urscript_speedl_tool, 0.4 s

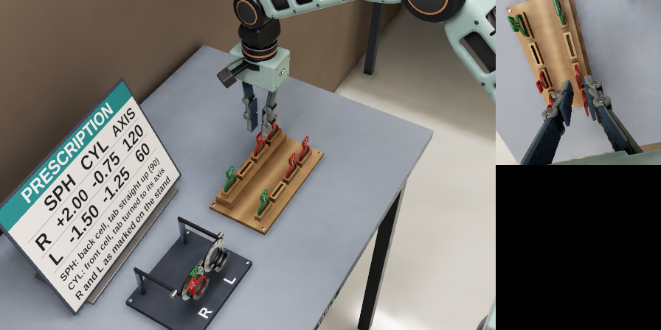R 8 918 957, 0 100 1, -85 -1 52, 20. Base. Camera 1044, -1 74 68, 100 2 0

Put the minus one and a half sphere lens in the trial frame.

speedl(in_tool([-0.001, -0.001, 0.036, 0.01, 0.02, 0.00]), a=5)
rq_move(218)
set_base([0.000, 0.000, 0.000])
